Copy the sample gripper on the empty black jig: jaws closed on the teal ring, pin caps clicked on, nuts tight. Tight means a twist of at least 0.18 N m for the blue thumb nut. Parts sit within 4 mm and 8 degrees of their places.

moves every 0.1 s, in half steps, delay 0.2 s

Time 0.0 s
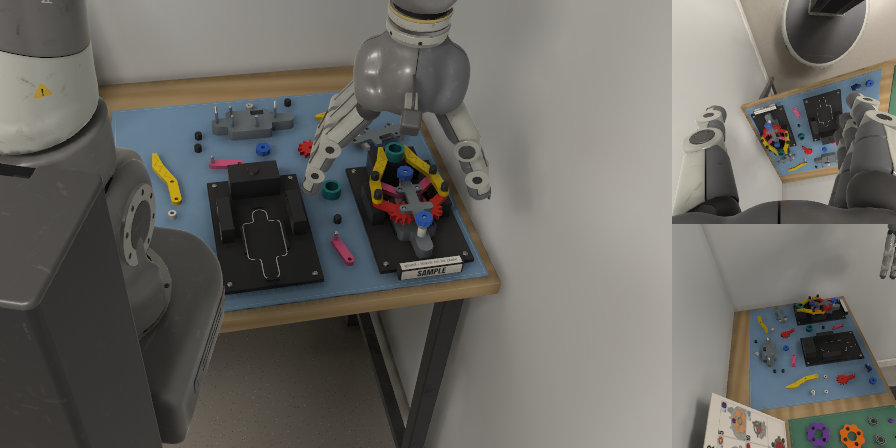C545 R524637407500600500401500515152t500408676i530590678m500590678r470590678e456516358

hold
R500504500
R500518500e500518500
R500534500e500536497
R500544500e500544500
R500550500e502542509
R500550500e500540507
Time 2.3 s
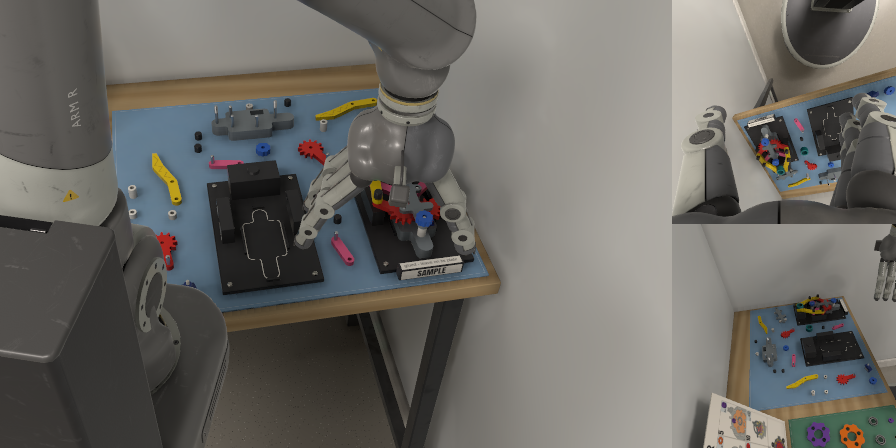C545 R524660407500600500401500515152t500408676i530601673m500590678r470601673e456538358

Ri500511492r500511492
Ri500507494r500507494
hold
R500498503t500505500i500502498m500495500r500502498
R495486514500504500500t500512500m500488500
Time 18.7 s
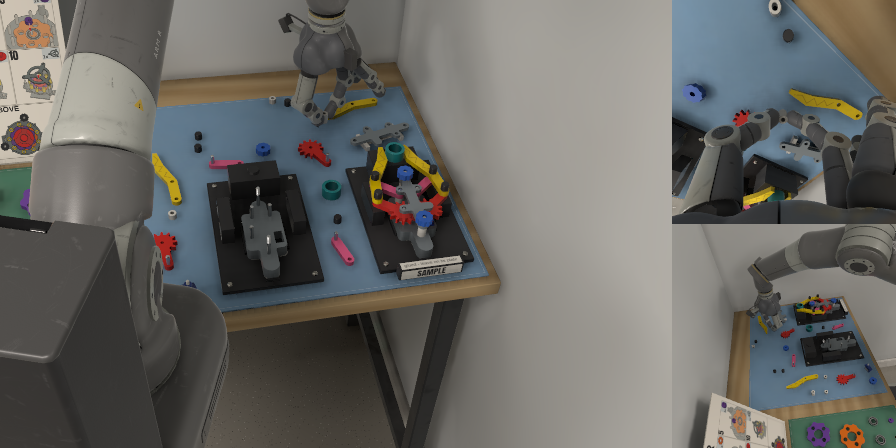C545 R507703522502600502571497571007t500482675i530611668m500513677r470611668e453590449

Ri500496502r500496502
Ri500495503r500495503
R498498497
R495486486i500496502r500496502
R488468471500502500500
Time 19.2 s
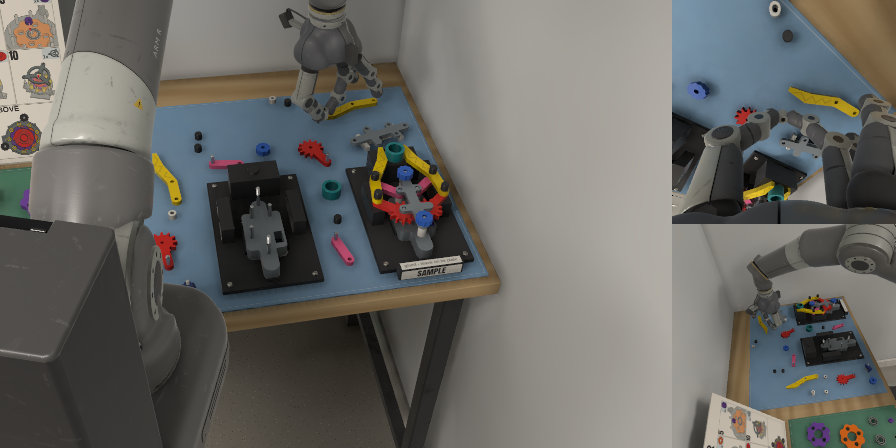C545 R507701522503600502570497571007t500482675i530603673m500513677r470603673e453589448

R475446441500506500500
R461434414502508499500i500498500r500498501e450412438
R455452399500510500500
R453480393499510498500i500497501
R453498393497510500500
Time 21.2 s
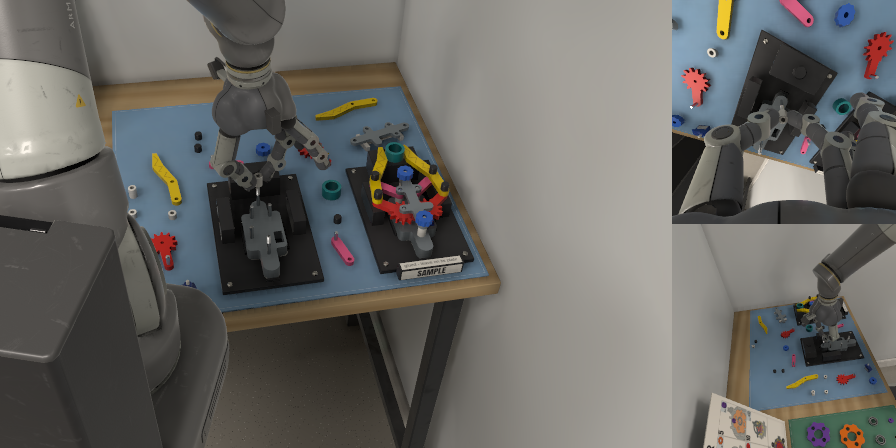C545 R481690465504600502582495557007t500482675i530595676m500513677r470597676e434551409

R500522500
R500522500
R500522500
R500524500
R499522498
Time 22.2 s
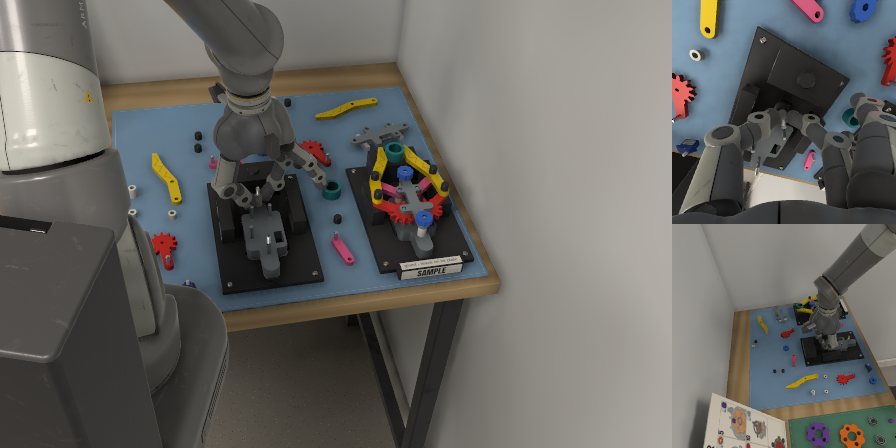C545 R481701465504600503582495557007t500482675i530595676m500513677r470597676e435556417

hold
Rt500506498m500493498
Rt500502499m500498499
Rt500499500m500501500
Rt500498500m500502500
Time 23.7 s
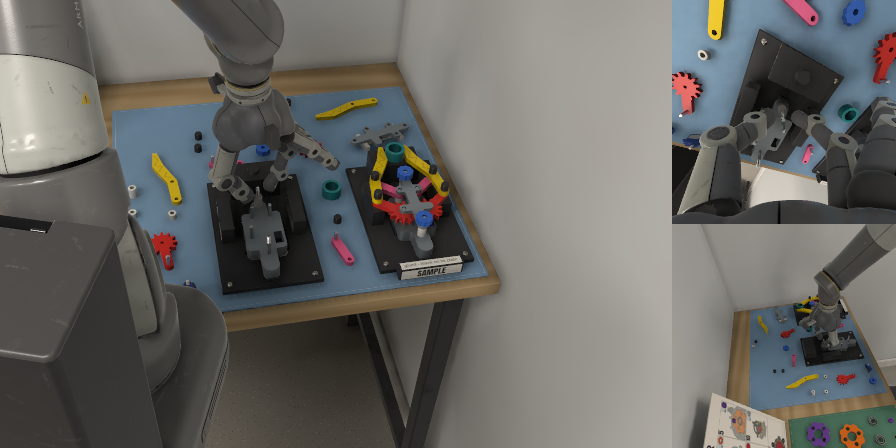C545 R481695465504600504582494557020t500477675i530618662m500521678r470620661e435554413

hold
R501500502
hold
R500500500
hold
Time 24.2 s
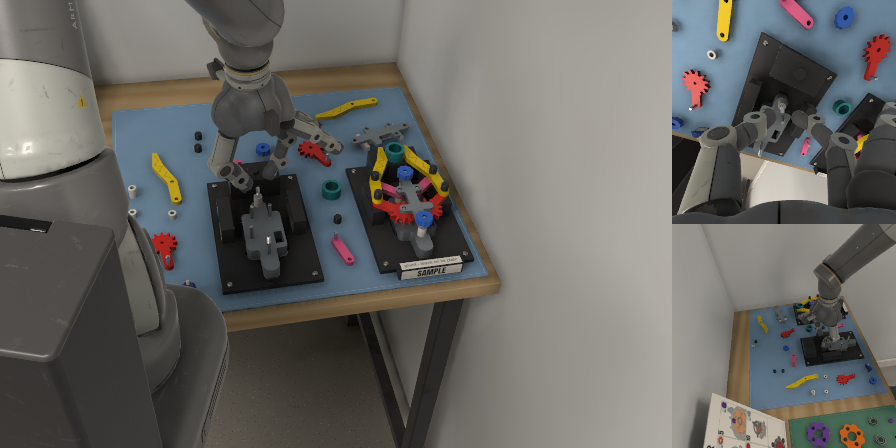C545 R481691465504600504582494557020t500477675i530625657m500521678r470624657e434551409

B496500500
B485500500
B470500500
B460500500
B459500500
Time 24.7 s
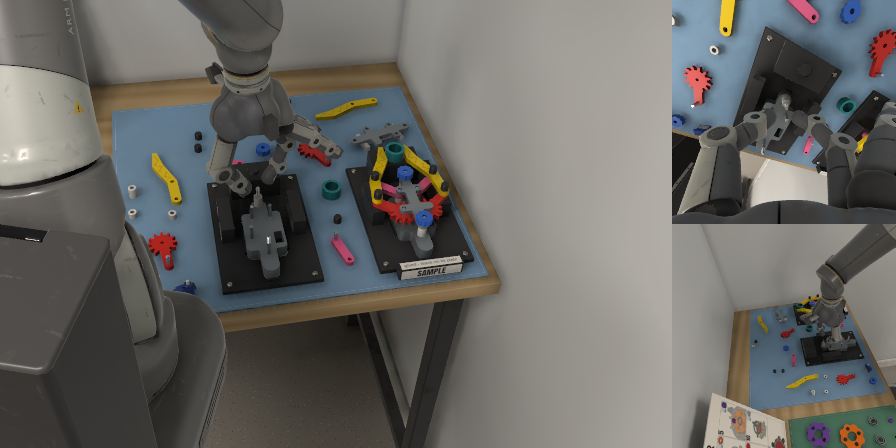C545 R481691461504600503582495557020t500477675i530625657m500521678r470624657e434551406

B469500500
B486500500
hold
hold
hold
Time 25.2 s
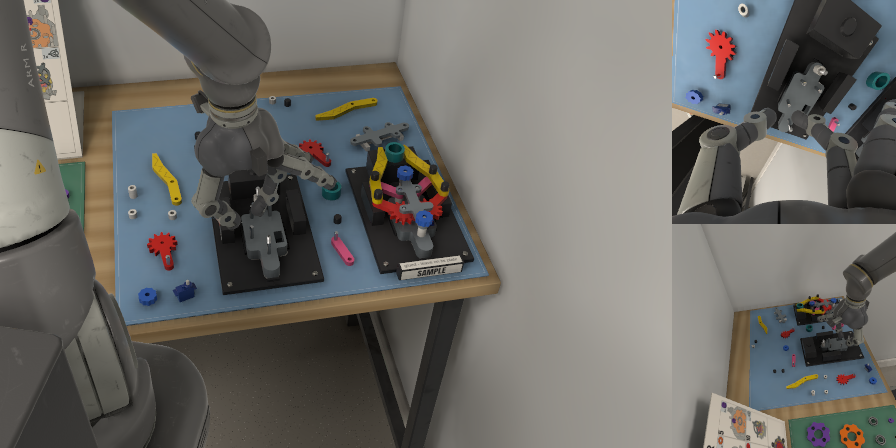C545 R478691445504600504582494557020t500477675i530625657m500521678r470624657e432551389

hold
hold
hold
hold
R495500494500510500500t500499500m500501500
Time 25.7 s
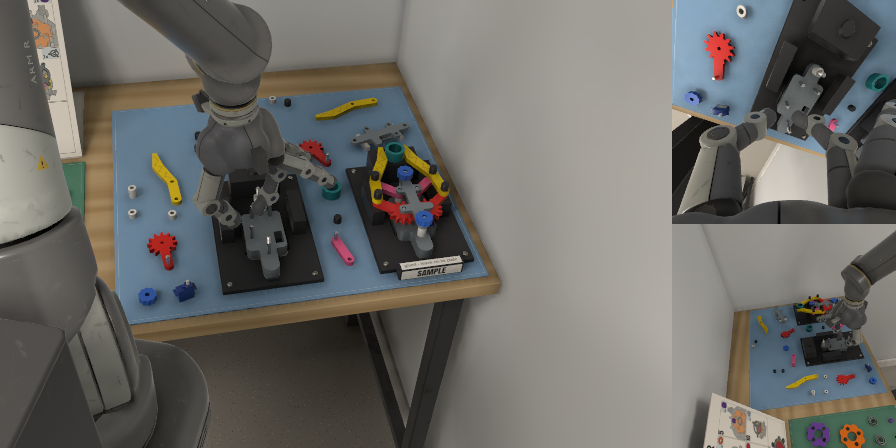C545 R478691446504600504582494557020t500477675i530625657m500521678r470624657e432551390

R487500487500524500500
R475500474498548501500
R465500461498570504500
R460500455500580503500
R459500453500584503500
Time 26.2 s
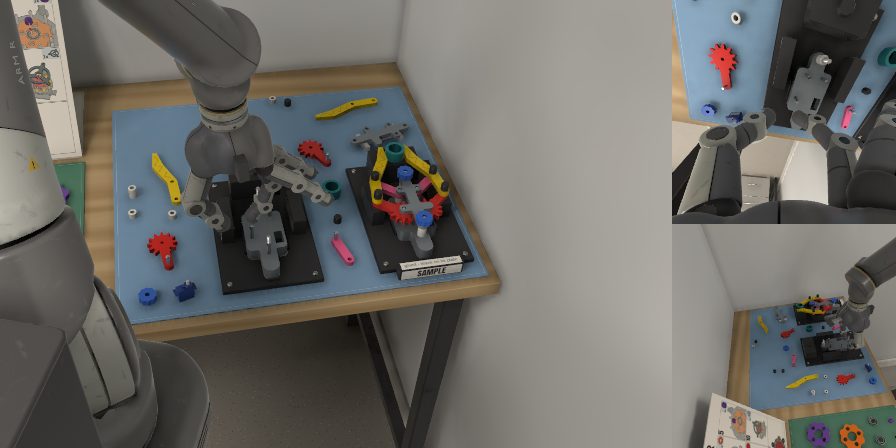C545 R474691441504600502595495532022t500477675i530625657m500521678r470624657e428551388

R456500453498584504500e442506474
R457500455498584504500
R457502455500584503500
R460508455500578503500
R472526466501558502500
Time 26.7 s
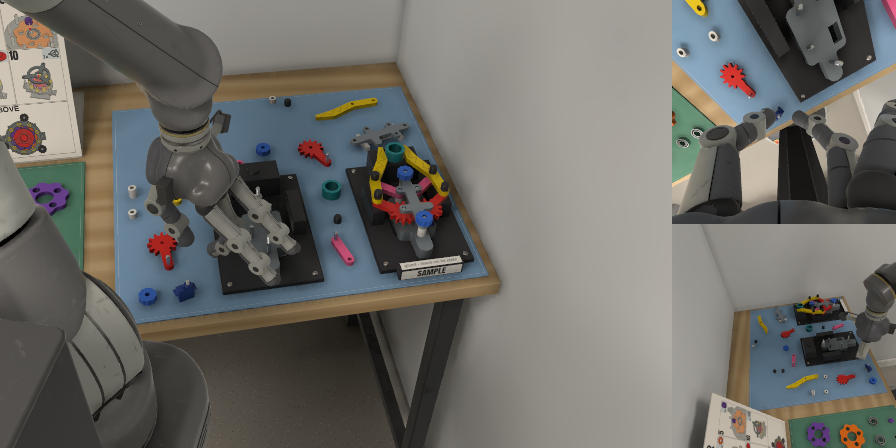C545 R462691429501600500588499453022t500476675i530625657m500521678r470624657e414551380

R483542481501538502500
R493534490498518501500
R498516497
hold
hold
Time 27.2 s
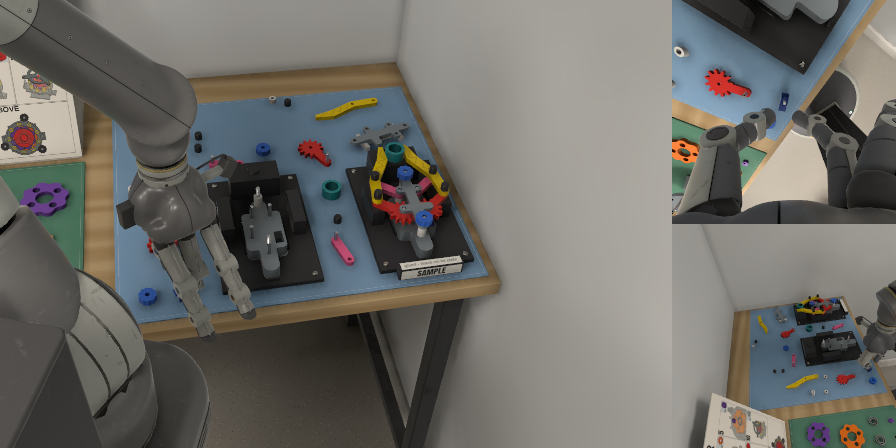C545 R457698422500600499562499422022t500476675i530625657m500522678r470624657e404556380

hold
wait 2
R501512502503500500500
R503524500
R502534499
R500538500
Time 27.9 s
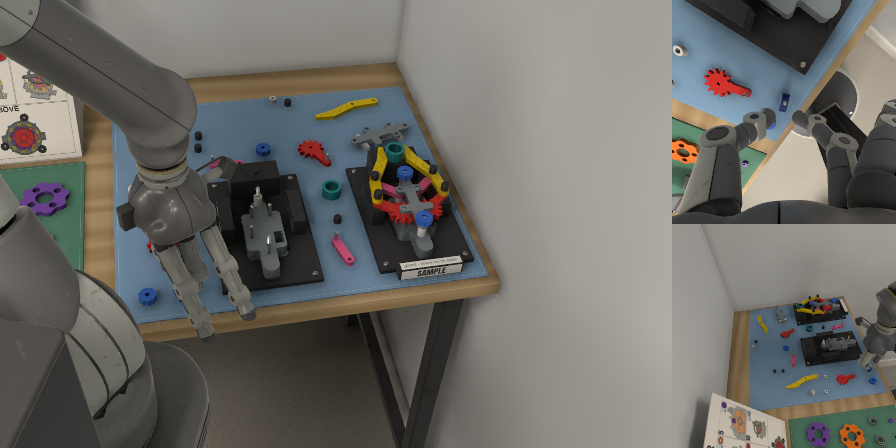C545 R456698422500600500562500422022t500476675i530625657m500522678r470624657e404556381

R500524500
hold
hold
hold
hold
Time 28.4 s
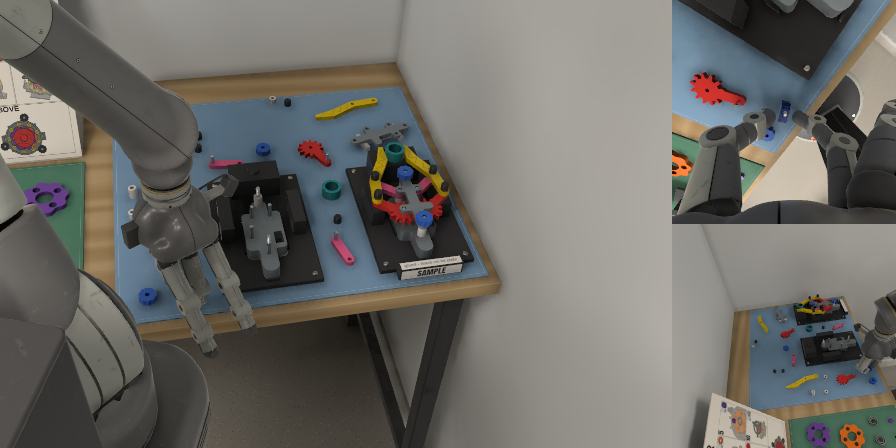C545 R457706422500600501562500422022t500476675i530625657m500522678r470624657e405560388

Rt500504500m500495500
hold
Rt500504500m500495500
Rt500504500m500495500
Rt500504500m500495500
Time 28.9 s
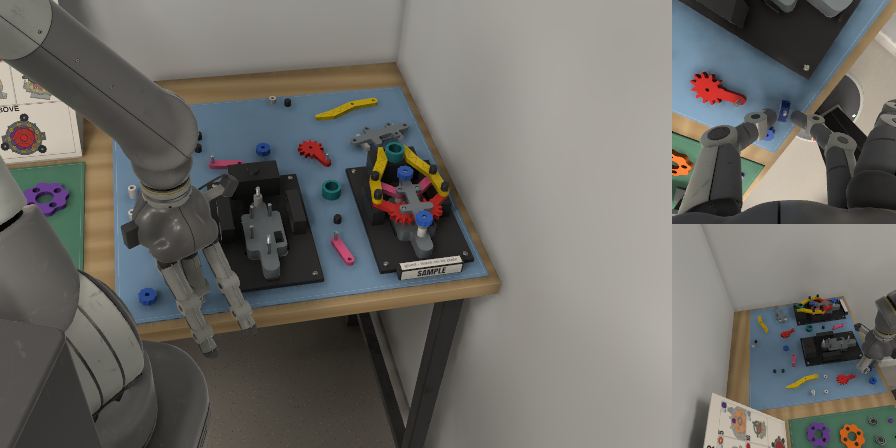C545 R457706422500600501562501422016t500479675i530625657m500518678r470624657e405560388

Rt500504500m500495500
Rt500501499m500496498
Rt500505498i500497502m500490496r500495504
R500502500t500509496i500493506m500484492r500493506
Rt500511496i500493506m500484493r500492506
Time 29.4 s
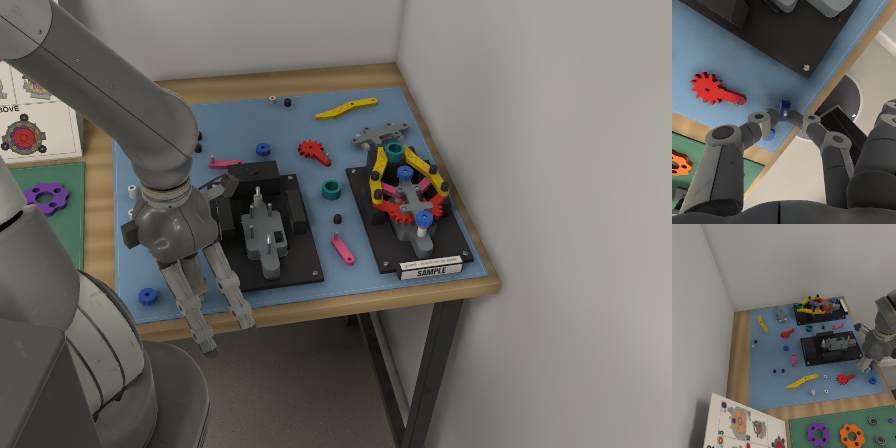C545 R457706422500600501562501422009t500482676i530625657m500514679r470624657e405559388

R502492499t500511496i500492506m500484493r500492506
R502476499i500492506r500492506
R500470500i500492506r500492505
R500474500i500492505r500492505
R500482500i500492505r500492505
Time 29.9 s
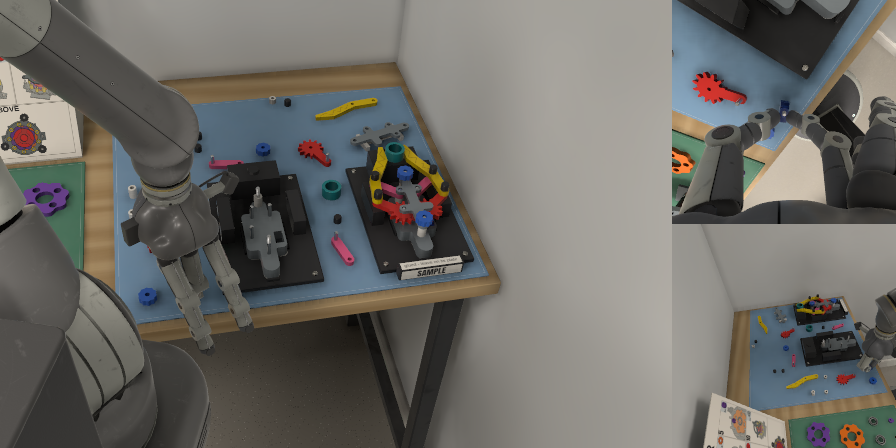C545 R457704422500600501562501422007t500483675i530614666m500513677r470614665e405558386

Rr500492505
Ri500494503r500492504
R500500500r500491504
Ri500495502
R505492504500496500500i500495502r500496502
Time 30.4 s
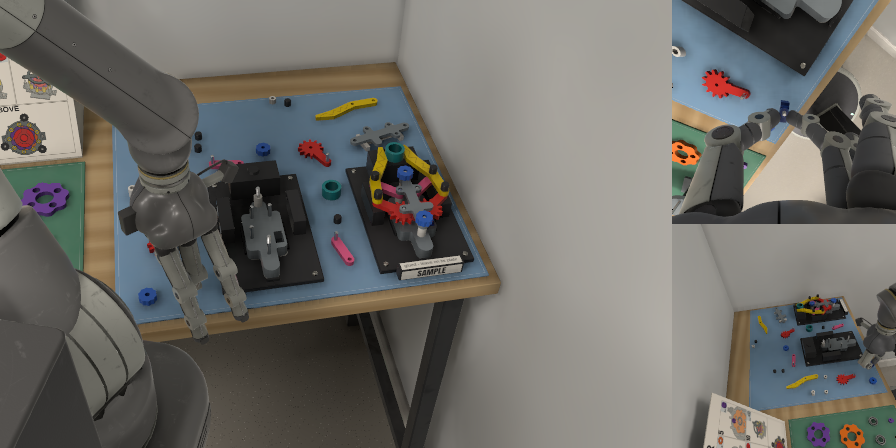C545 R457700422500600501562501422007t500483675i530604672m500513677r470601673e405556382

R514480512500486500500i500495502
R532454526500466500500
R557420542499440498500
R576408553499424498500
R582418558497416500500
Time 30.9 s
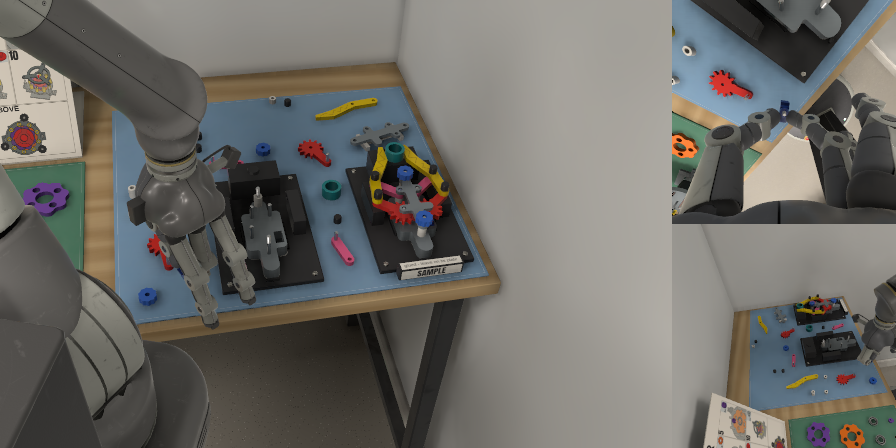C545 R460694425500600501572501431007t500483675i530596676m500513677r470595676e409553380

R576456555499422498500e554496531
R565508548499434498500e521524567
R555542541499442498500e507542588
R551560537502448499500e513546589
R546578530502454499500e530546585
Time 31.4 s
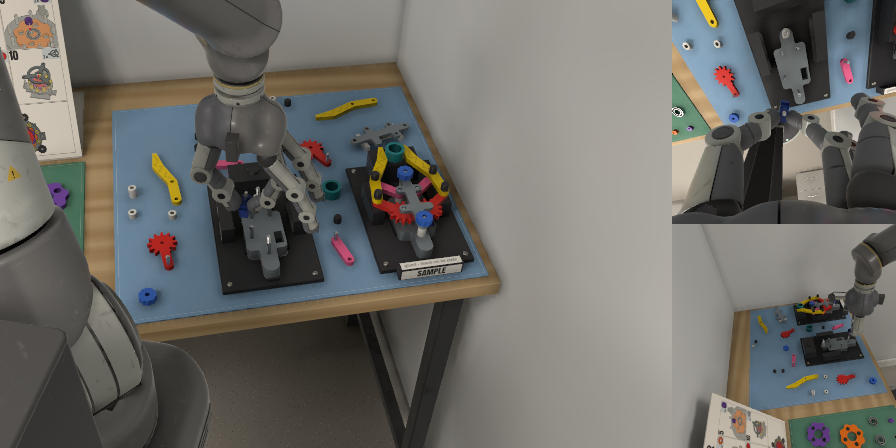C545 R480680439501600500600499496007t500483675i530595676m500513677r470594676e425550384

R533578523502466499500e536540566
R517550512503484500500e522524536
R504520502e506508511
Re500498500
hold
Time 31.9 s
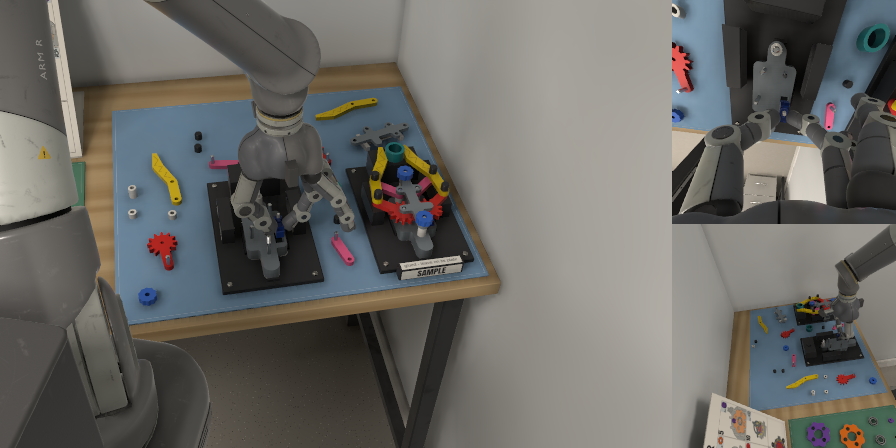C545 R491697446500600499595500532007t500483675i530595676m500513677r470594676e431561404

hold
hold
hold
R502502499502500503500
R503502498507498510500
R506502495516498523500e556488497
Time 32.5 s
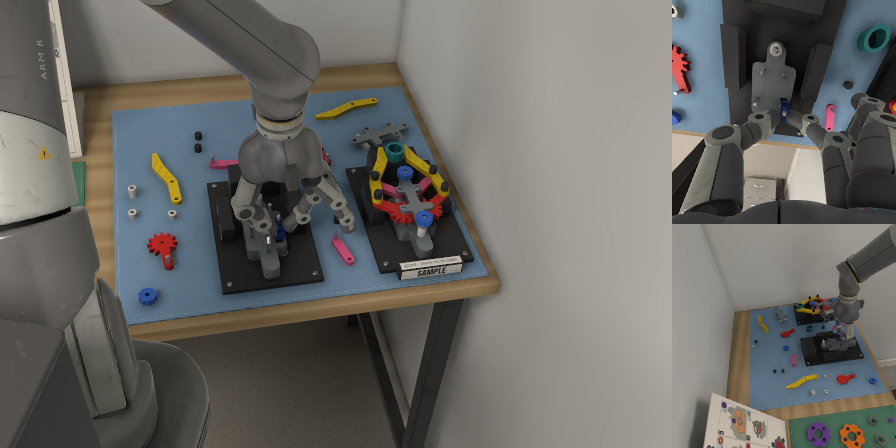C545 R491698446501600501595499532007t500483675i530595676m500513677r470594676e431561404

R510504493523498533500e572496505
R511506494524498534500e578500506
R508502497519500528500
R504500499512502519500
hold
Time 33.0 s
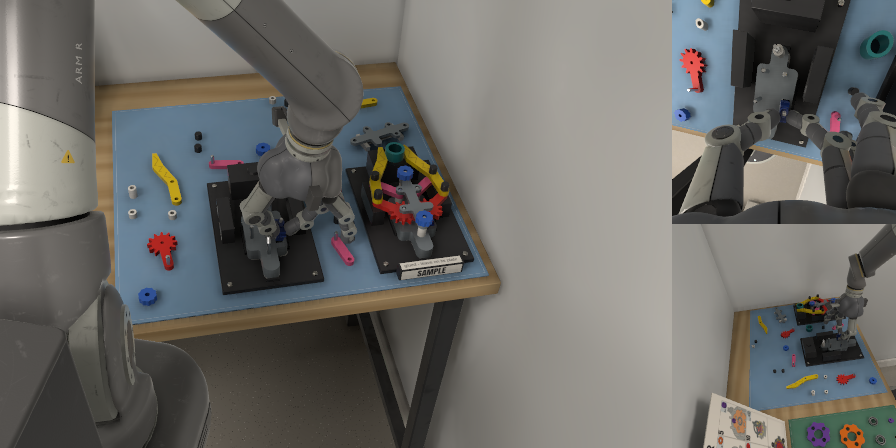C545 R492699445479597515593514535007t500483675i530595676m500513677r470594676e446559405

R500504500501500502500
R500506500
R502506499
R502504499
R502502499
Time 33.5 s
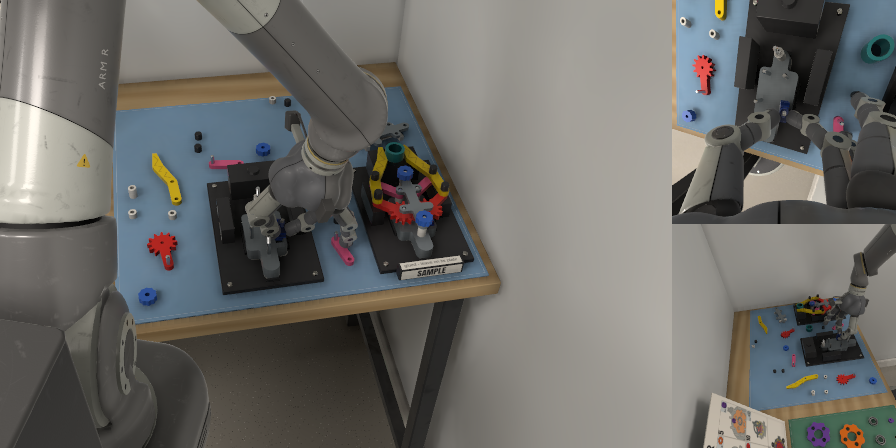C545 R492699446472594520591520535007t500483675i530595676m500513677r470594676e452560405

R503502498
R503502498496500495500
R502502499493500490500
R496502501488500484500
R494504502486500478500
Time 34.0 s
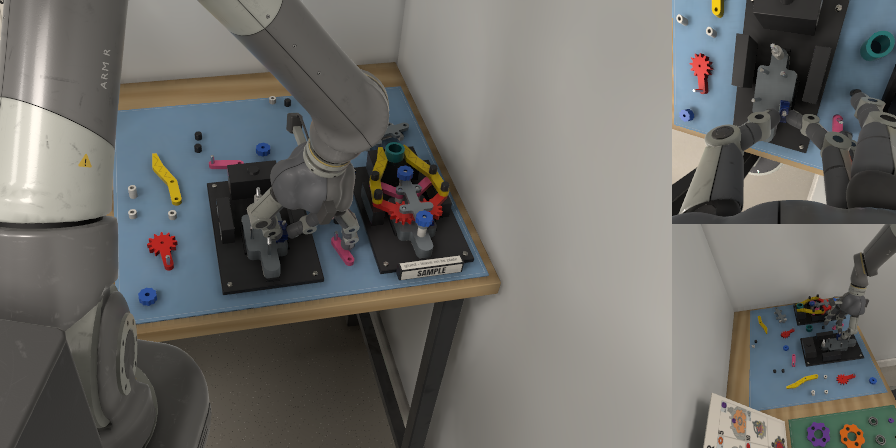C545 R493700445473594519592519535007t500483675i530595676m500513678r470594676e452560405

R491506505484500477500
R491504505486500478500
R492504506487498480500
R492504506489498483500
R494504505493500488500
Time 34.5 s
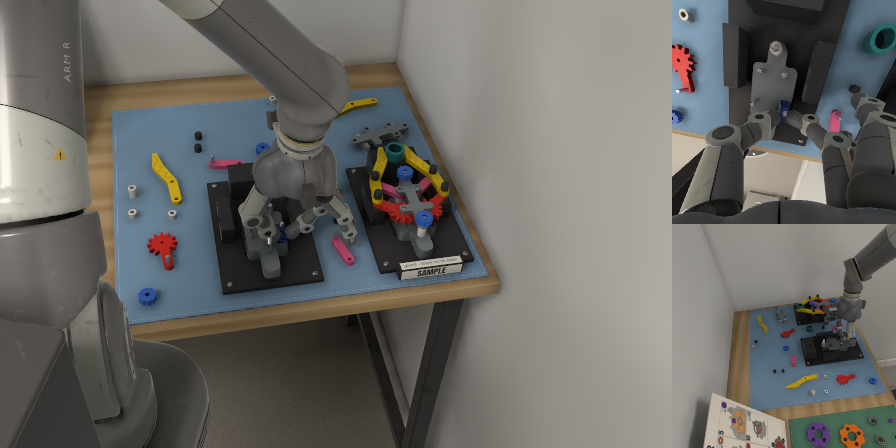C545 R492701446490599507594507532007t500483675i530595676m500513678r470594676e438562407

R497502502495500491500
hold
hold
hold
Rt500505498m500492497
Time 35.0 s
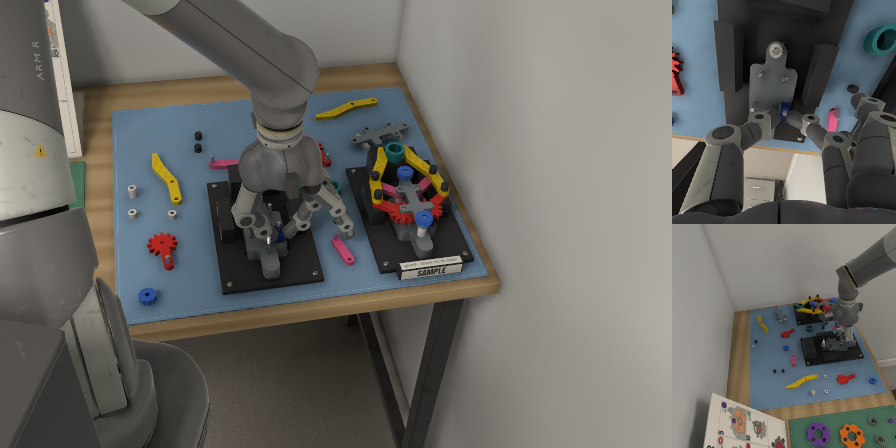C545 R491701447501600501594499533007t500483675i530595676m500513678r470594676e429565408

Rt500501500m500499500
Rt500498500m500501500
Rt500497500m500502499
Rt500495500m500503499
hold
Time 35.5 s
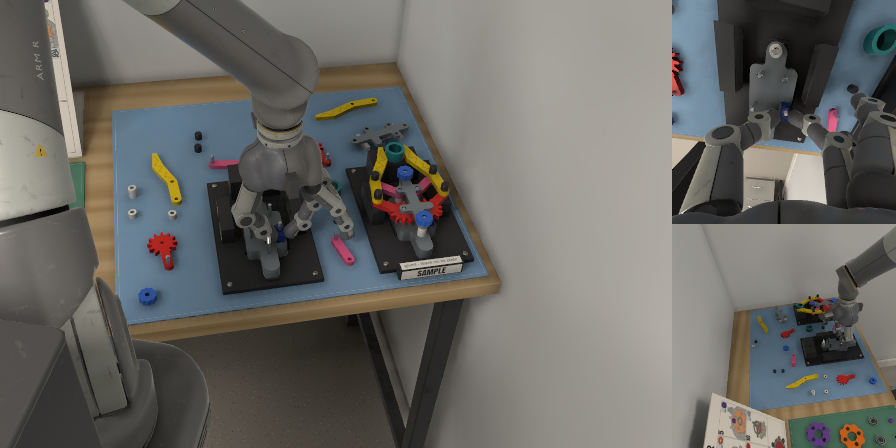C545 R491701447500600501594499533010t500482675i530595676m500515678r470594676e429565408

Rt500496500
Rt500497500
R500498500t500497500
R500490500
R500466500t500500501i500510495m500502500r500510495
R496444501t500500501i500519489m500504501r500517491
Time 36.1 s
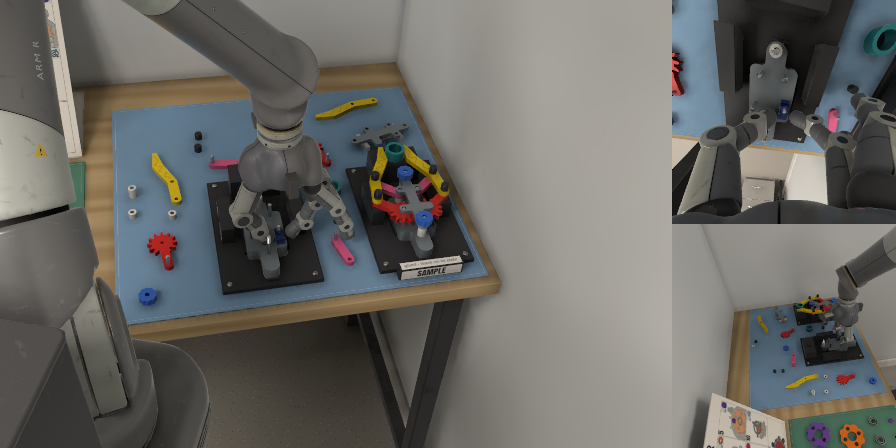C545 R491701447501600501594499533017t500477675i530595676m500518678r470594676e429565408

R477448510t500500501i500520488r500517491
R453468521t500499500i500517488r500516489e463492478
R426486535499500498500i500511492m500501500r500514490e446506486
R406496545i500508494r500511492e439512486
R395500548r500506495
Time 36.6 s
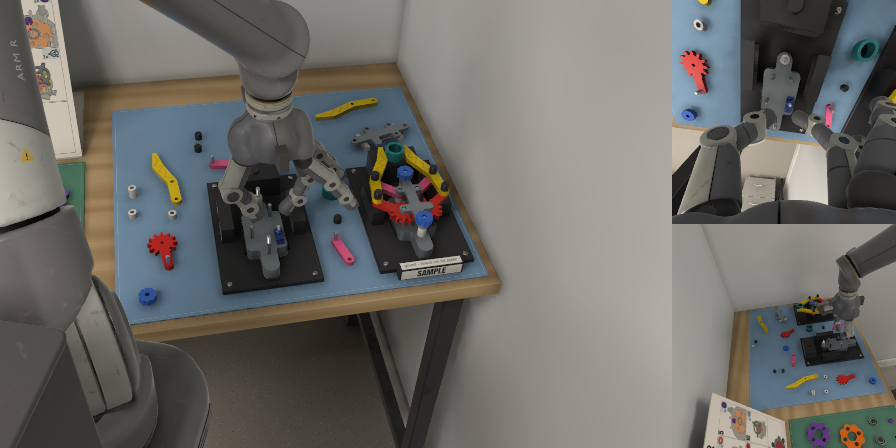C545 R485690449500600501594499533022t500476676i530616664m500521678r470613666e424560401

R393502547500500500500
R393502547500502500500
R393500547500502500500r500501499
R394500549502500499500i500500499e443528488
R397506547502500499500
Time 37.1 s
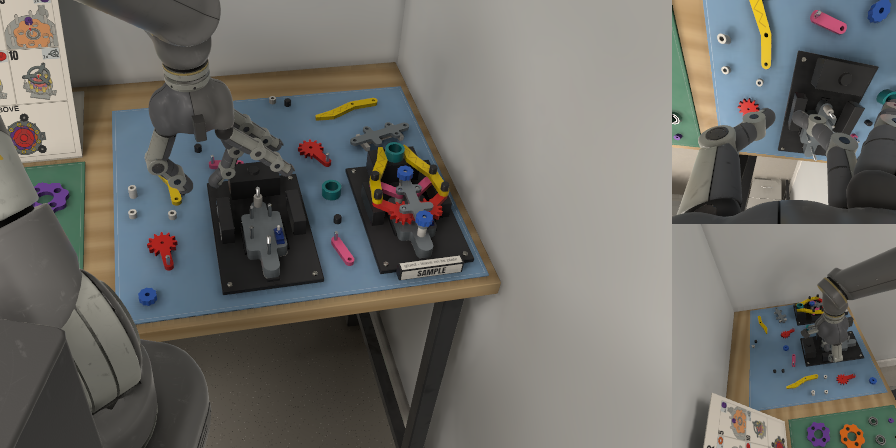C545 R457690462502600500595498532023t500476676i530624657m500522678r470624658e407564397

R411528538i500502498
R432546530500500500500i500503497
R462546519i500503497
R488534507i500505496
R500516500i500503497
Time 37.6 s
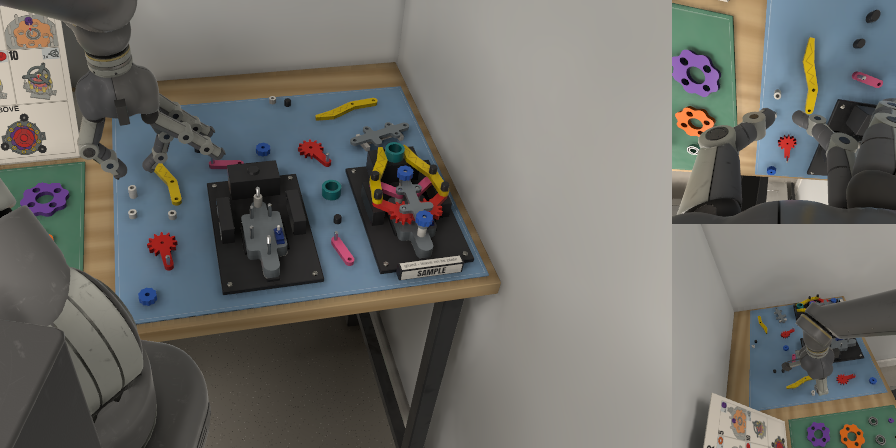C545 R433694473504600500595496532023t500476676i530621660m500522678r470625657e394574397

hold
Ri500504496
hold
Ri500505496
Ri500505496
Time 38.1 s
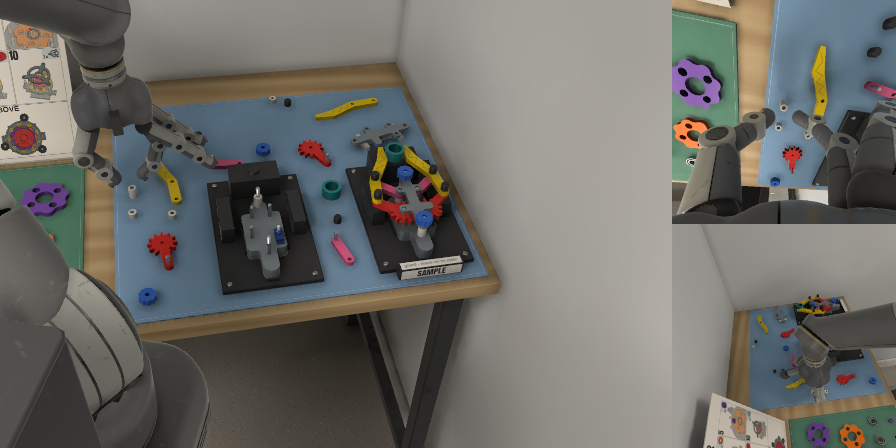C545 R430700474503600501595496531023t500476676i530620661m500522678r470625657e393577399

hold
Ri500501499
R500502500i500501499
R501512502500502500500
R504522502
R504532502
